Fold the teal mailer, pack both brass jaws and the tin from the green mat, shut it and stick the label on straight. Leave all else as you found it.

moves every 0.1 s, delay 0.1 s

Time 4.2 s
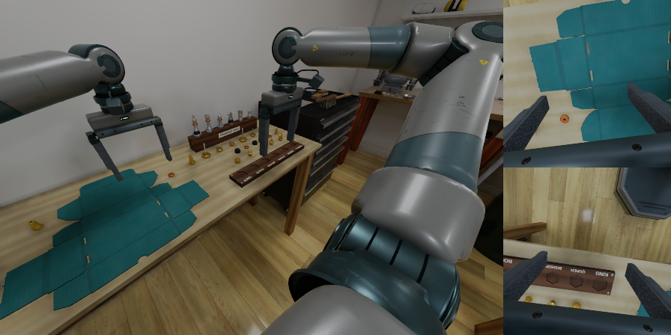C538 R531572370500600500426500432128e611508341 L429579353500600500426500432128e400525274 E458537

E631510
E625509
E602507
E566505
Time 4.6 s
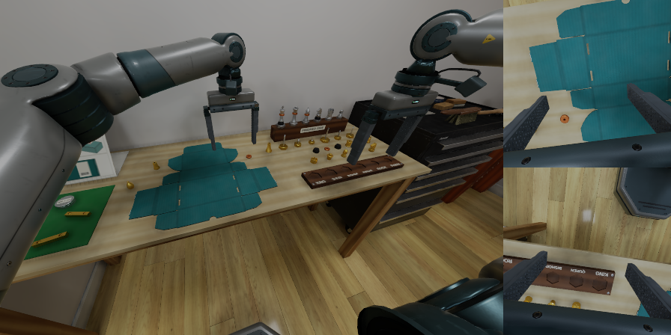C540 R596571340500600500403500476128e652508276 L499578375500600500403500476128e435524319 E487539

hold
hold
hold
hold
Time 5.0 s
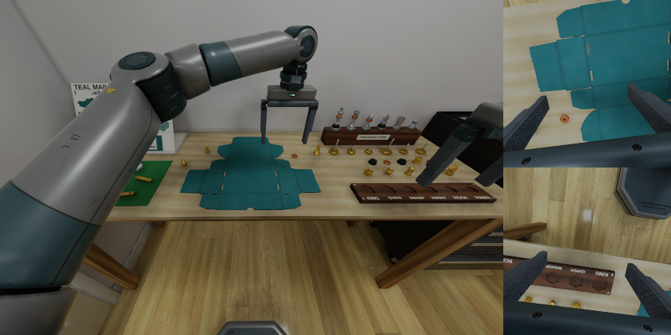C541 R619571317500600500400500499128e659507242 L532578372500600500400500499128e458524333 E500540

hold
hold
L479496495
L459492491
L442489488
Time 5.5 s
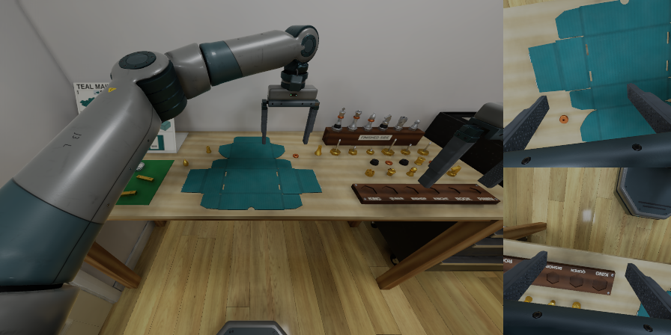C541 R619571316500600500400500499128e659507241 L530578372500600500400500499128e457524333 E500540

L435488486e436494499
L435488485e437494495
L436489485e438495492
L436489485e440497490
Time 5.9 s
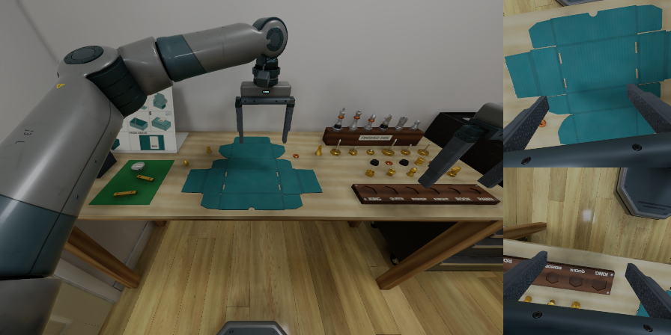C541 R619571316500600500400500499128e660507241 L511574368500600501400500499128e437522333 E500540

L435489486e441498488
L435488486
L435489486
L435489486
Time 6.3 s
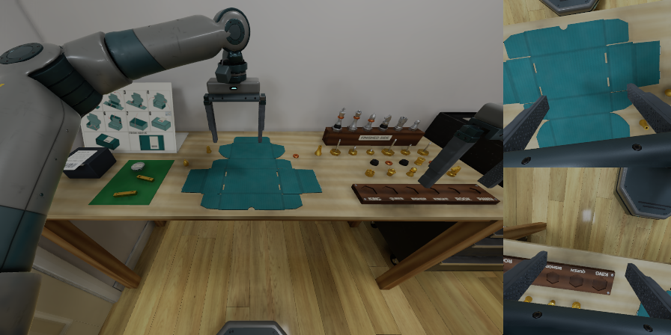C541 R620571316500600500400500499128e660508241 L489571363500600500400500499128e413521328 E500540

L435489486
L435488486e448494473
L438489486e451488469
L455492489
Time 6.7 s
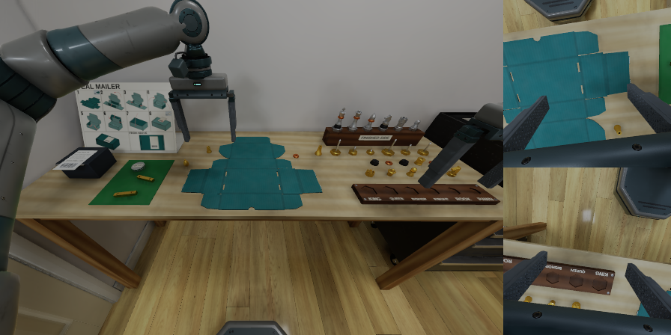C541 R620571316500600500400500499128e660508241 L471568360500600500400500499128e399521322 E500540

L474495493
hold
hold
hold
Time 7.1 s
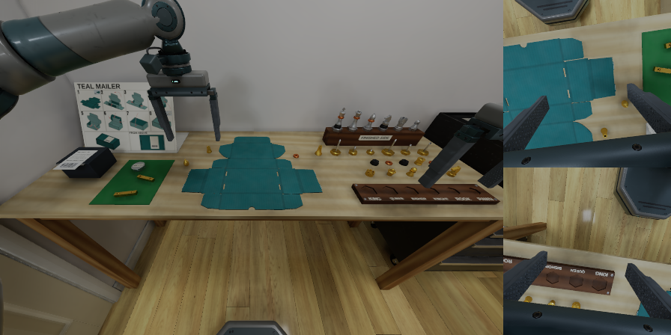C541 R620571317500600500400500499128e660508242 L462566358500600500400500499128e391518316 E500540

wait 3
L498499498
L498498498
hold
hold
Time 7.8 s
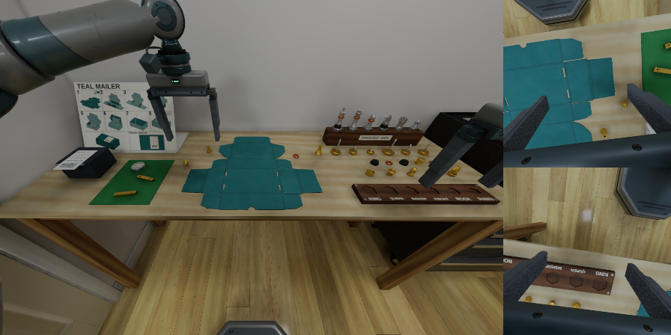C541 R620571316500600500400500499128e660508241 L462566357500600500400500499128e390518316 E500540

L499499498
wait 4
R499499498500501501500
R500500497
R500500497501502502500
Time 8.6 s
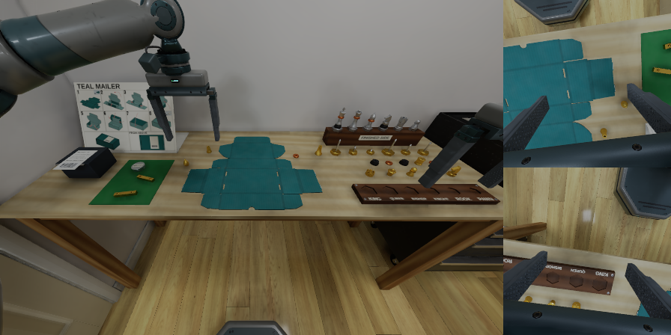C541 R620571316499600500400499500128e660508241 L462566357500600500400500499128e390518316 E500540

R501501496501503503500e504507495
R500501496501503504500e504507494
R500502495501504505500e505510492
R500503495502504505500e506512492
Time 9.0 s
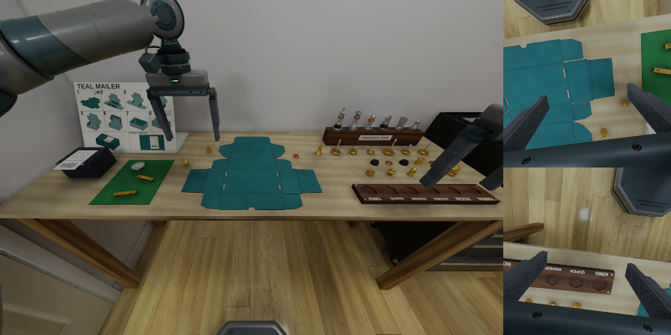C541 R620571316497600501400497502128e662510240 L462566357500600500400500499128e390518316 E500540

R500504494502505506500e507516491
R499504494502505507500e508518491
R498505494501505508500e508519491
R497505495501505508500
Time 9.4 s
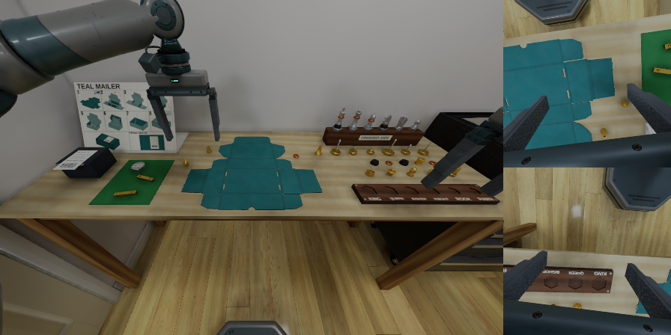C541 R620573314489599503401489507128e665517235 L462566357500600500400500499128e390518316 E500540

R495506496501505509500
R493507496501505510500e509527494
R491508497501505511500e509529494
R489508498502505511500
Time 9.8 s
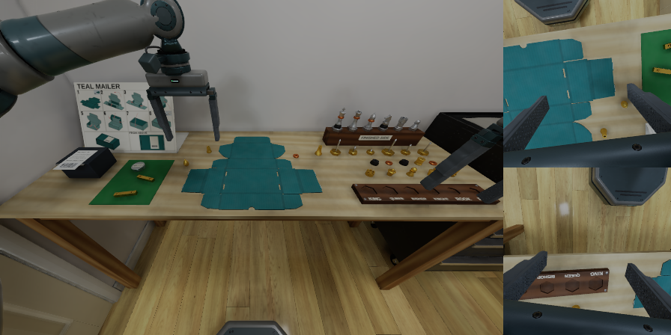C541 R619575313480598505403480512128e667523234 L462566357500600500400500499128e390518316 E500540

R486507499501504511500
R483507501501504512500
R481507502501503512500e507535506
R478506503501502513500e507539508
